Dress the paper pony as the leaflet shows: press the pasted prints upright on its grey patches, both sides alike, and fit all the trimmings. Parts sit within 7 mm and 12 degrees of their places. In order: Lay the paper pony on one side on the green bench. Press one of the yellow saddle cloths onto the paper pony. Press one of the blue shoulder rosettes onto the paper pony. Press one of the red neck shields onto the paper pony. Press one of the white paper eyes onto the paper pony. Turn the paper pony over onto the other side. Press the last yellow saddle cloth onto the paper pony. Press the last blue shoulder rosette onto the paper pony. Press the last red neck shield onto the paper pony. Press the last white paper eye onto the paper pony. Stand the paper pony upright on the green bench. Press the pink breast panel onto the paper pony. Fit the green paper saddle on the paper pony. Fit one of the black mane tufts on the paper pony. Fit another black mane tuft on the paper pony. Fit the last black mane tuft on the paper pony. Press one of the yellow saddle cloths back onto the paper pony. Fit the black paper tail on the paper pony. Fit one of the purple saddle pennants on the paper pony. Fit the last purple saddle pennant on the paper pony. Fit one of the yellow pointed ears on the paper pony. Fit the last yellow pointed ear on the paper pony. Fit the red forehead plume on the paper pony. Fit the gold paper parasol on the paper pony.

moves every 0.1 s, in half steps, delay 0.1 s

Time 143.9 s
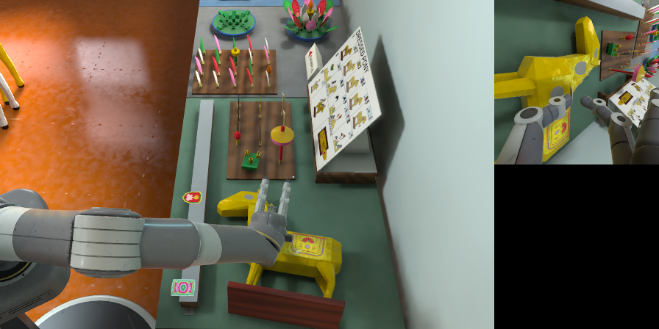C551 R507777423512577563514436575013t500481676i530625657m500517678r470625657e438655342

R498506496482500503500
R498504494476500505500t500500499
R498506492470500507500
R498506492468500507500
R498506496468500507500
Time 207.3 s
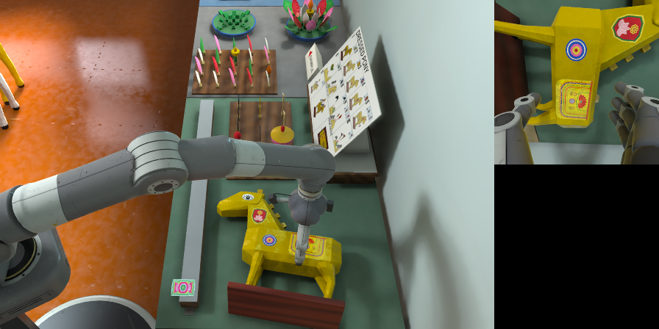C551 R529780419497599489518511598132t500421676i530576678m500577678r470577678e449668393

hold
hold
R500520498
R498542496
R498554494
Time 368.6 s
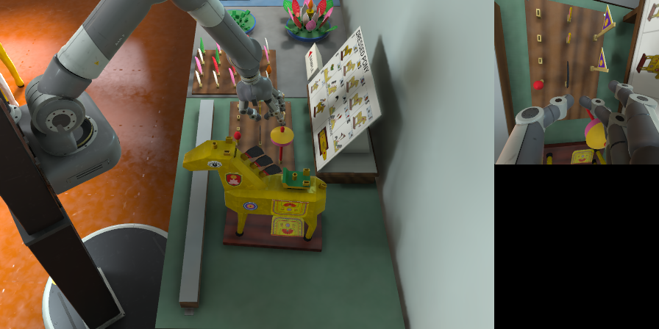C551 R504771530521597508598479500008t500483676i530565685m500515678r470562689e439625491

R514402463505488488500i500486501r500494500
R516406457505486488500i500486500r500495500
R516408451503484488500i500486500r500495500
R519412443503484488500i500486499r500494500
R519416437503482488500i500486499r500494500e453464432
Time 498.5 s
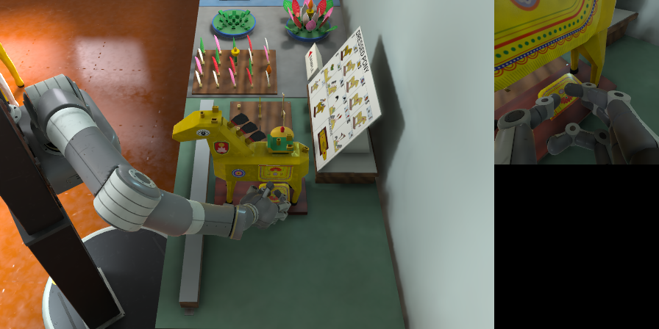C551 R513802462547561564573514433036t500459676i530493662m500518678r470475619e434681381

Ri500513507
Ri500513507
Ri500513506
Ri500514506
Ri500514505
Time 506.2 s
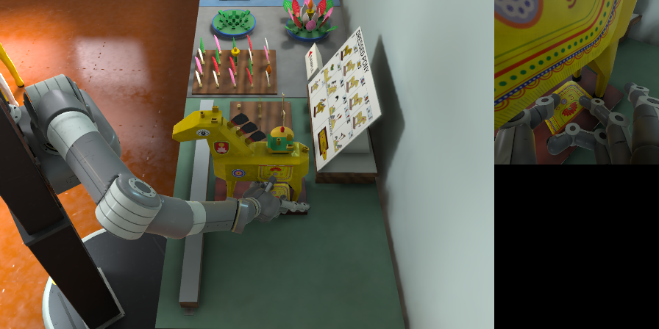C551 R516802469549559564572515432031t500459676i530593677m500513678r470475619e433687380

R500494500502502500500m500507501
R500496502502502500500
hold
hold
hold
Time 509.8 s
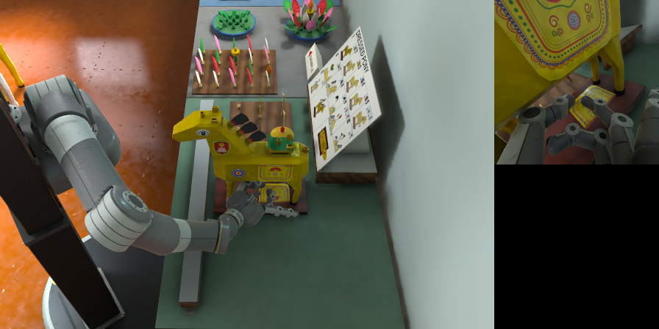C551 R504795470549533581569541441010t500485676i530625656m500518678r470475619e428692377

Rt500526485m500511501
Rt500526484m500515503
Rt500519487m500515503
Rt500510492m500515502
Rt500505495m500516501
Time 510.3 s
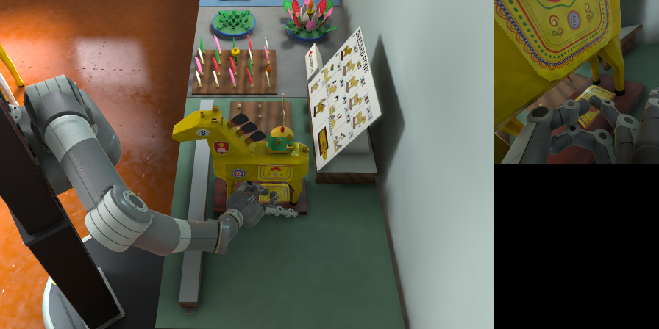C551 R504796470549533581569541441000t500512660i530625656m500536681r470475619e428692377

Rt500501498m500516501
Rt500500497m500516500
Rt500499498m500516499
Rt500500498m500516499
Rt500501497i500503497m500516498
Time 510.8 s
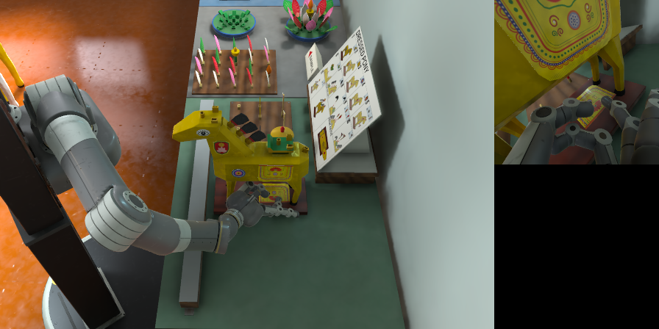C551 R504795470549533581569541441021t500515654i530625656m500560681r470475619e428692377

Rt500502496m500516497
Rt500500501m500513497
Rt500499502i500502498
Rt500499503
Rt500499502m500502500
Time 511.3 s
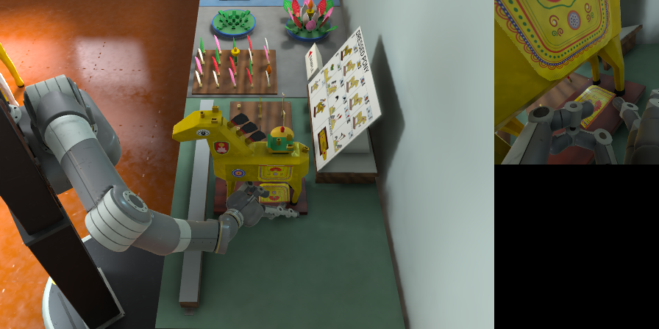C551 R504795470549533581569541441041t500515656i530626656m500580678r470475619e428692377

hold
Rt500500501
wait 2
R500500506
R500502510
R499502512
R501504512
R502506508
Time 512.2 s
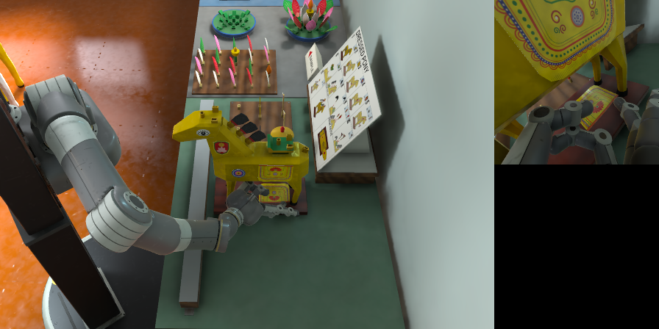C551 R504796472549532581569541441043t500515657i530626656m500581678r470475619e428693377

R500508504
R500506502
hold
hold
hold
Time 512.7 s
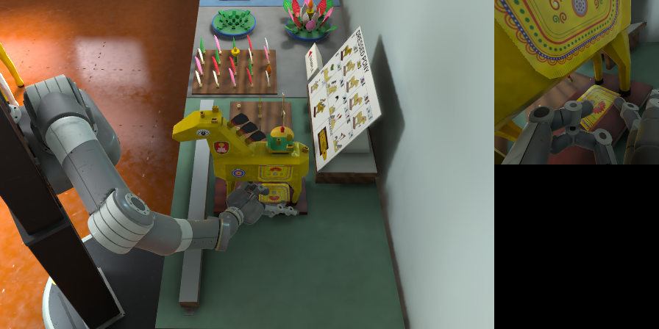C551 R504797473549533581569541441043t500515657i530626656m500580678r470475619e429694377

hold
R500502502
R500502506m500500499
R500502508
R502502510
R500502508
R500502508m500499501
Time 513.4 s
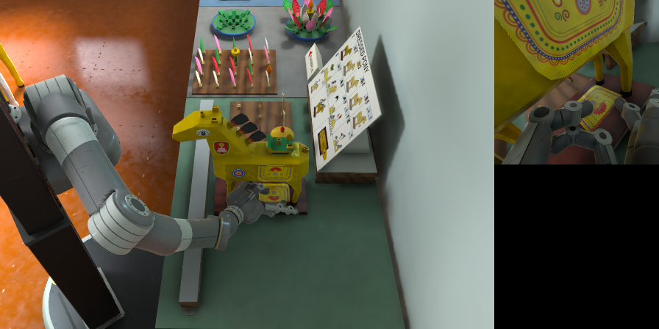C551 R504797474550533580569541441043t500515657i530626656m500581677r470475619e429695377

R500500508m500498503
R500500508m500495504
R500502506m500494504
Rm500492503
Rm500493501
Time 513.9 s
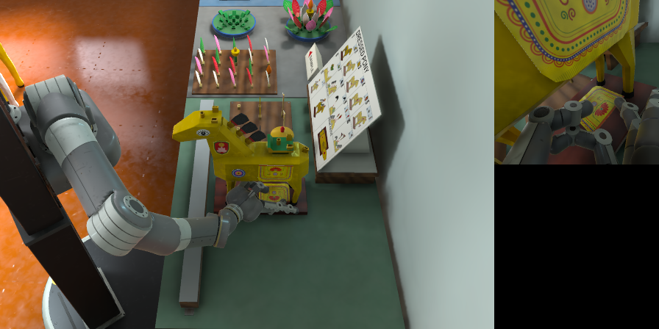C551 R504797475550533580569540440043t500515657i530626656m500581679r470475619e428696377

Rm500499499
Rm500503497
Rm500504497
Rm500503497
R500498500m500500499
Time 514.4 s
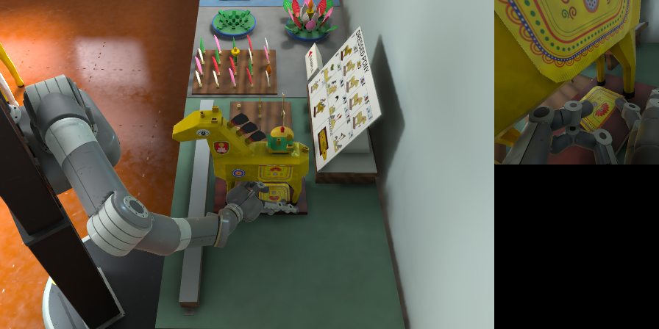C551 R504797476550533580569540440045t500515657i530626656m500583677r470475619e428696377

R500496494500498502500m500497501
R500496490498498502500m500494503
R498498492498498502500m500497502
R498504494498500502500
R500508496
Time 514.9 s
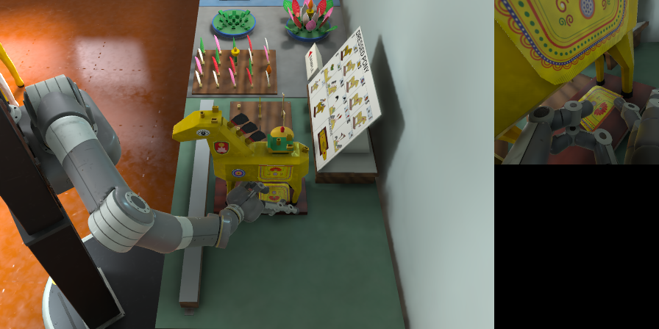C551 R504797474549534580570540441042t500515657i530626656m500580678r470475619e429693377

hold
R500504500m500502500
Rm500503500
Rm500505500
Rm500507499
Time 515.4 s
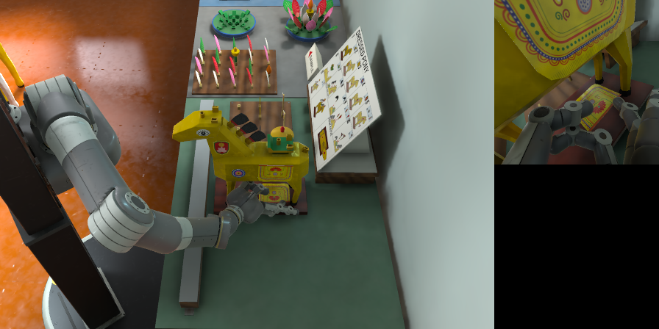C551 R504798474549535580569540440041t500515657i530626656m500579678r470475619e429694377

Rm500508498
Rm500509497
R502502502m500510496
Rm500509496
R502504502m500508496
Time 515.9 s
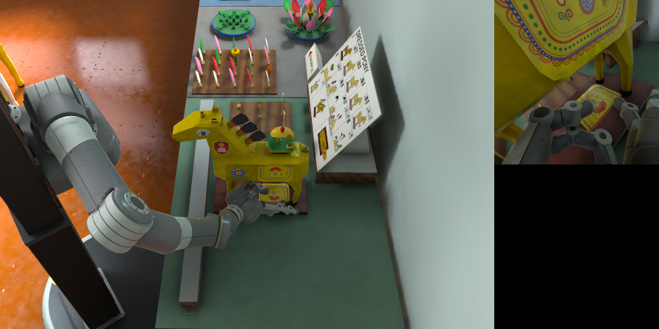C551 R504797474549535580569540440043t500515657i530626656m500581678r470475619e429694377

R502504502
R500504504
R500504504m500506499
R502504504m500502501
R502504504m500497503
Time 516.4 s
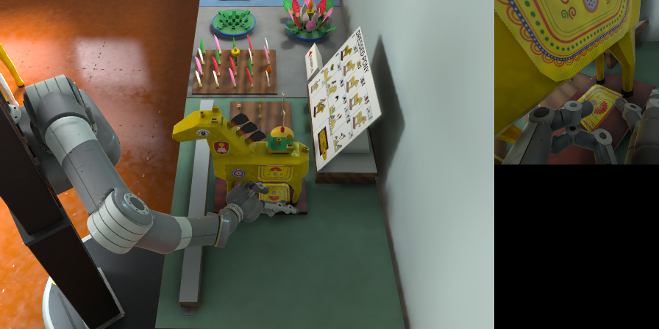C551 R504798475549535580569539440044t500515657i530626656m500582677r470475619e429694377

Rm500495503
Rm500495503
hold
hold
R500504508m500498500
R500504510504498504500m500501498
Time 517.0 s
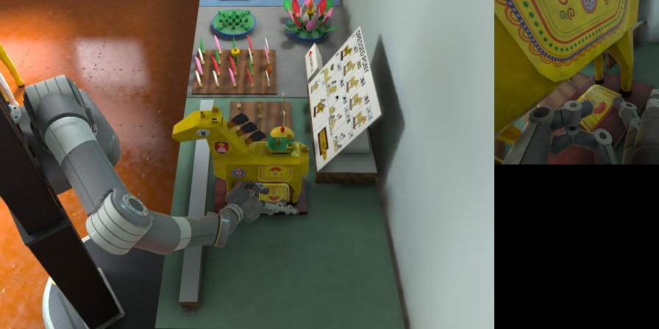C551 R504798474550535579569539439041t500515657i530626656m500579680r470475619e428694377

R500504510m500505496
R500504510m500505496
R500506510504496504500
Rm500502500
R500506508m500497503
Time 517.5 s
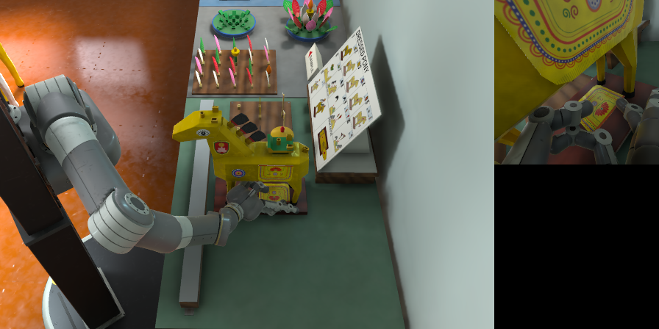C551 R504798475549535580569539440046t500515657i530626656m500583675r470475619e429694377

R502506510504498506500m500494504
R501508512
Rm500494504
R499508512
Rm500493504
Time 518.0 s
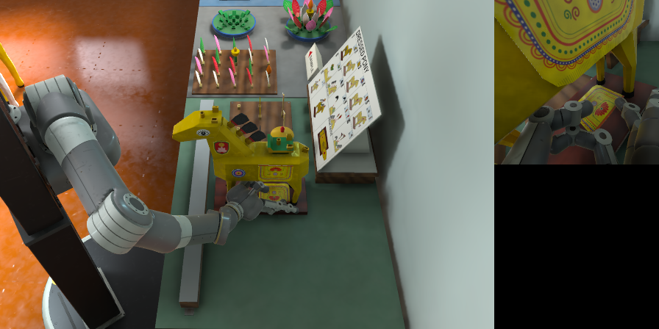C551 R504797476550536579569539439044t500515657i530626656m500582678r470475619e429694377

Rm500492503
Rm500491502
Rm500495500
R499506514m500498499
R499502516m500499499
R499500514508496504500m500496500
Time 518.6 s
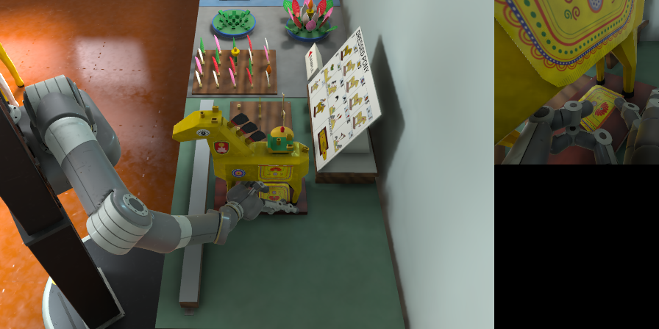C551 R504797476550536579569539438044t500515657i530626656m500582678r470475619e428694377

R500500510m500493501
R500500510m500488503
Rm500487504
Rm500489504
Rm500490504
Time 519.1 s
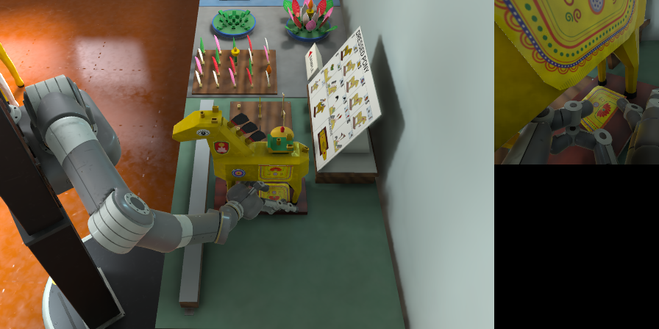C551 R504797476550536579568541439047t500515657i530626656m500585676r470475619e429694377

hold
R500500508506496500500m500490504
R500500508508496500500m500488504
R500498508m500486504
R500498510506496500500m500484504
R500498510508496498500
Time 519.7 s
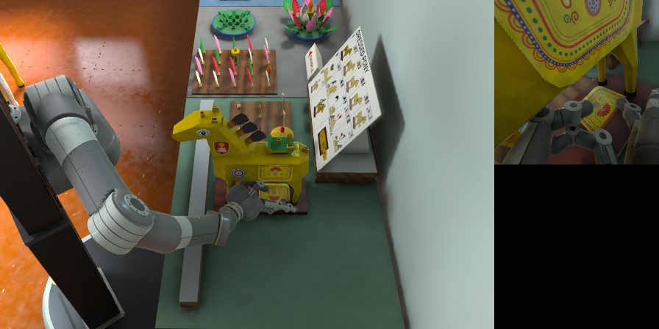C551 R504797476550534580568542440047t500515657i530626656m500585677r470475619e429695377

R500496510
R500496510506494498500
R497496512506494496500m500484504
R497496512506494496500
R497496512506494496500
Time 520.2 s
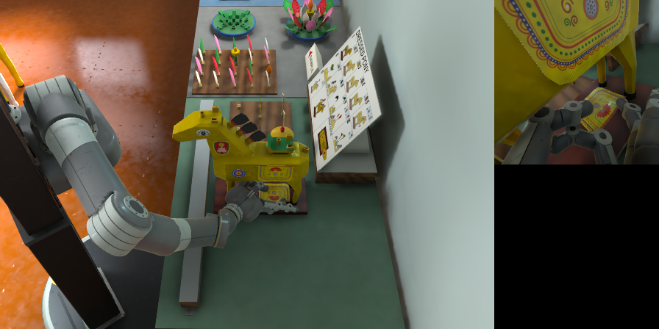C551 R504796476550531581569542441046t500515657i530626656m500584677r470475619e428696377

R499498512506494498500
R499498512506494498500
R498498510506492498500
R498498510508492496500
Rm500484504
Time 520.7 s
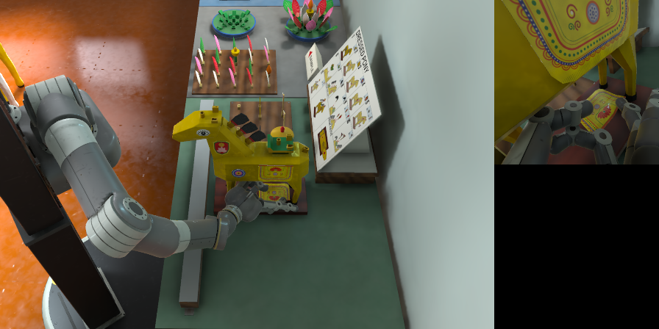C551 R503795475550528582571541443046t500515657i530626656m500584678r470475619e427697376

R499500512506494498500
hold
Rm500486503
hold
Rm500489502
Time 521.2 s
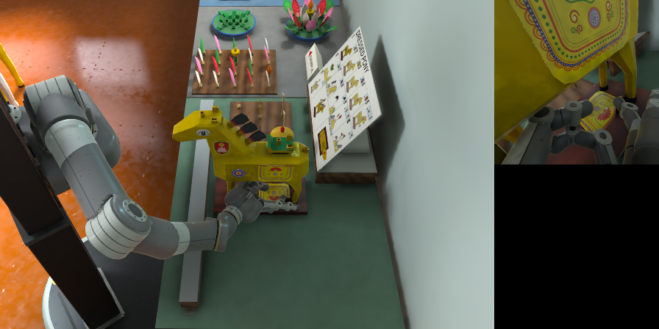C551 R503794475550525583572540444041t500515657i530626656m500579679r470475619e427698376

Rm500492501
R495504514504494502500m500494501
R495502514m500497501
R497502514506494502500m500499501
R499502514504494502500m500501501
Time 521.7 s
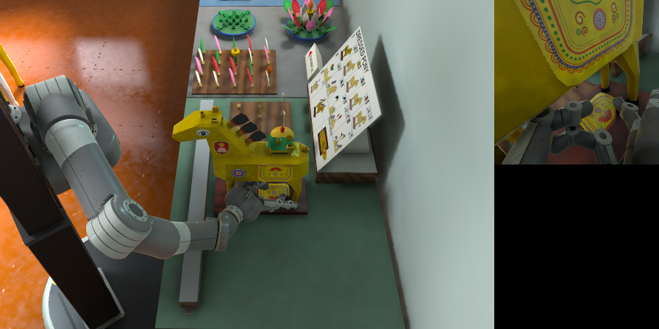C551 R503794476549524584574539445041t500515657i530626656m500578678r470475619e427698376

R499504512504494502500m500503500
R499504512504494502500m500505500
R502502510
R500502506502496500500m500500499
R500504504
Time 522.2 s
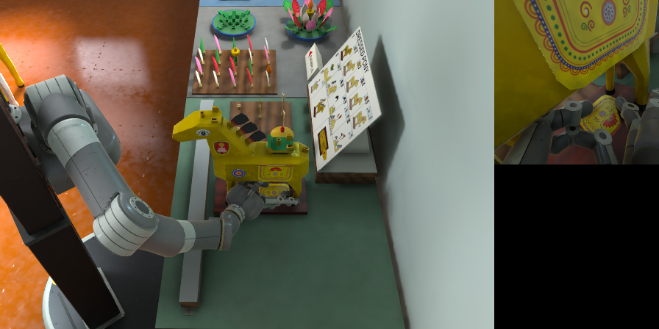C551 R503794479546523586576540449045t500515657i530626656m500583679r470475619e430699378

R502506502
R502508500500498500500
R502508498
hold
hold
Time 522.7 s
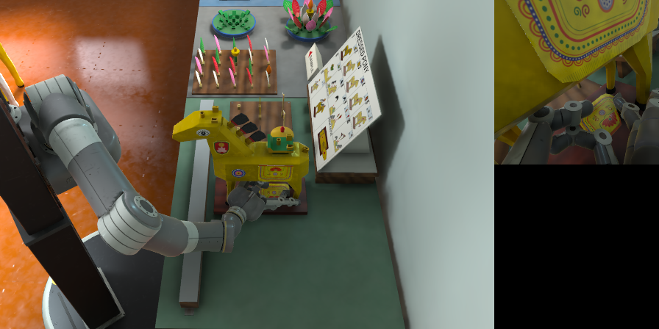C551 R504796479545522587577540450043t500515657i530626656m500581678r470475619e432700379

hold
R500502496500502498500
R502504490
R505504488
R504502490498502500500
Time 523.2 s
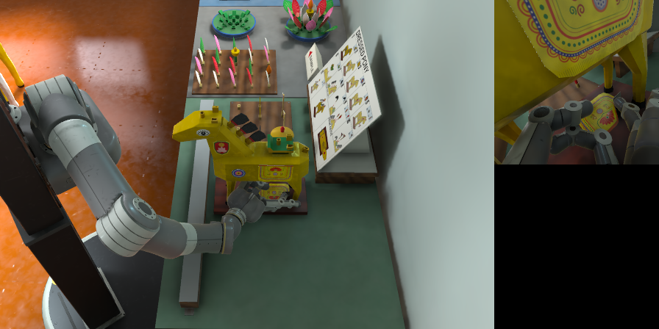C551 R504796477546522586577539449043t500515657i530626656m500581678r470475619e431701379

R504502492498504498500
R502502492
R502502494
hold
hold
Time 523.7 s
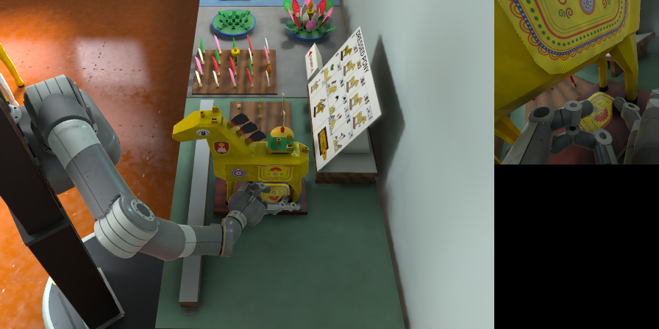C551 R505797475547522585576538448043t500515657i530626656m500581678r470475619e430701378

hold
Rt500487511i500497503m500490502
hold
Ri500497503m500491501
Ri500498502m500494500
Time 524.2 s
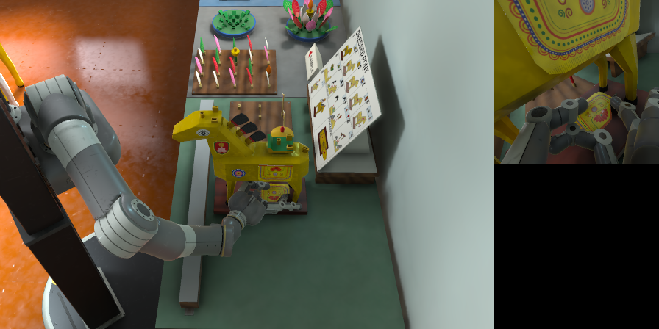C551 R505797475547522585576538448045t500505666i530623658m500573679r470475619e430701378

Rm500495500
Rm500495499
Rm500495499
Rm500495499
hold
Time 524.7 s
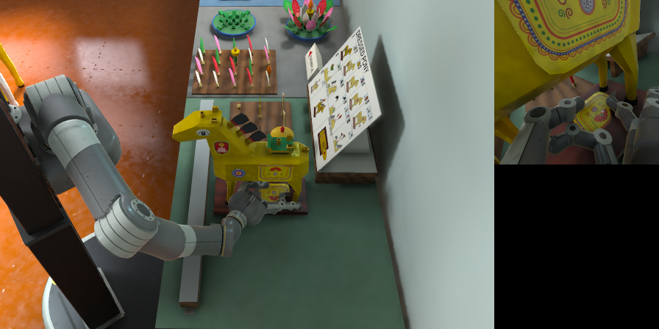C551 R505797475547522585576538448040t500502668i530622660m500565678r470475619e430701378

hold
R504502500498502502500
R508502500496506506500
R510500500494506508500
R510500498494506508500
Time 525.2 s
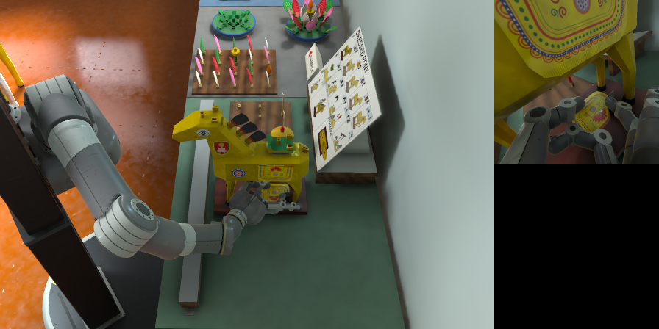C551 R506797475549525584574539445038t500502668i530622660m500563678r470475619e430700378

R512502499494506508500
R512502499496506506500
R510500500496506506500
R506500500496506506500
R504500500
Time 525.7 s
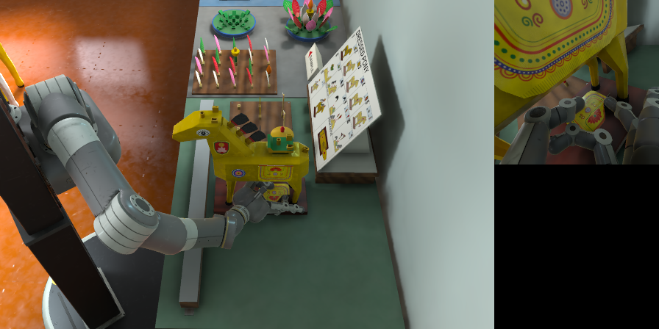C551 R509798475552532579568541439038t500502668i530622660m500563678r470475619e431697378

hold
hold
hold
Rt500489506i500499501m500490500
Rt500481508i500493506m500485500
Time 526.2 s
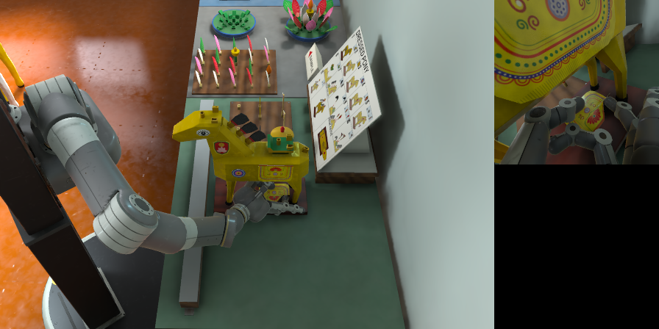C551 R510798475552533579567541438038t500502668i530622660m500563678r470475619e430697378

Rm500485500
Rm500487500
Ri500496503
hold
hold
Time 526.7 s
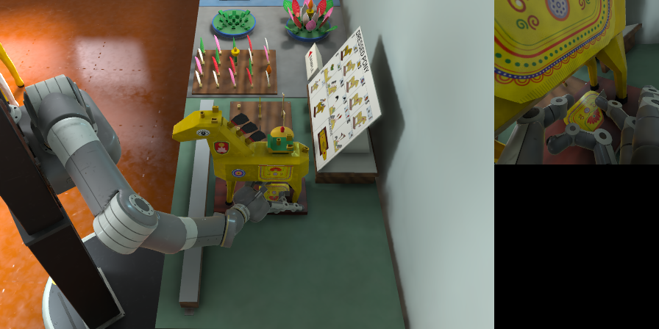C551 R510798475552533579567541438037t500484676i530614666m500544678r470475619e430697378

Ri500498501
Ri500498501
Ri500498501
Ri500496502
Ri500495503
hold
R506502498498504504500
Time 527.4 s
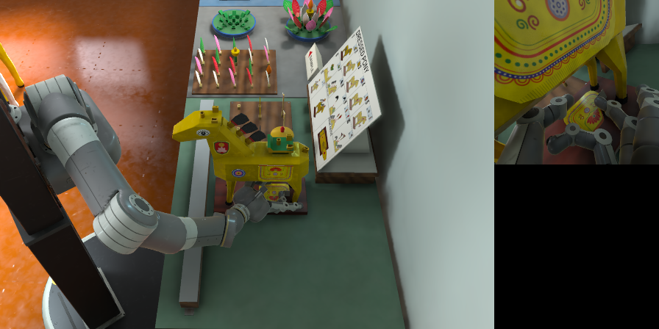C551 R510798475552533579567541438036t500484676i530608669m500543678r470475619e430697378

R512504495494508508500
R512504493494508508500
R512502495494506508500
R512502495494506508500
R510504496496506506500
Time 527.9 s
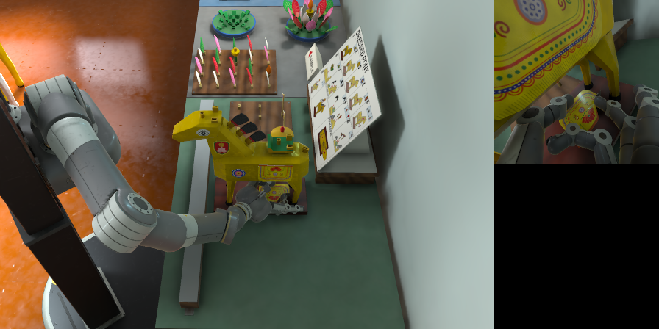C551 R512799474554539574561542433036t500483676i530606671m500543678r470475619e430695378

R506502498498504504500
hold
R500500500
hold
hold
